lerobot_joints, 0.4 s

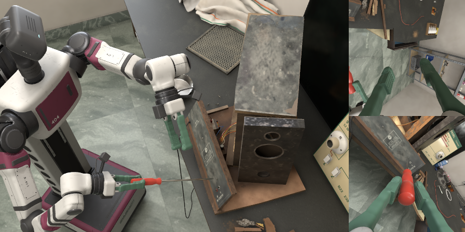R joints 26 33 119 -121 73 138, 486 -112 200, 67 61 -43, 73 -44 52, 21. L joints 92 14 51 -138 91 97, 617 -40 415, 55 -54 -64, 66 -19 72, 48. Torso joints 648. Camera 933 -522 1349, -33 48 -81, 88 46 -8
{"right_j1.pos": 25.7, "right_j2.pos": 33.4, "right_j3.pos": 119.4, "right_j4.pos": -121.1, "right_j5.pos": 72.6, "right_j6.pos": 137.5, "right_grip.pos": 21, "left_j1.pos": 92.4, "left_j2.pos": 13.8, "left_j3.pos": 51.4, "left_j4.pos": -137.8, "left_j5.pos": 91.1, "left_j6.pos": 96.5, "left_grip.pos": 48, "t1.pos": 648.4}

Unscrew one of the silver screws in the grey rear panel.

{"right_j1.pos": 26.0, "right_j2.pos": 31.0, "right_j3.pos": 118.1, "right_j4.pos": -122.8, "right_j5.pos": 73.0, "right_j6.pos": 135.8, "right_grip.pos": 0, "left_j1.pos": 92.4, "left_j2.pos": 13.8, "left_j3.pos": 51.5, "left_j4.pos": -137.8, "left_j5.pos": 91.1, "left_j6.pos": 96.5, "left_grip.pos": 48, "t1.pos": 648.5}
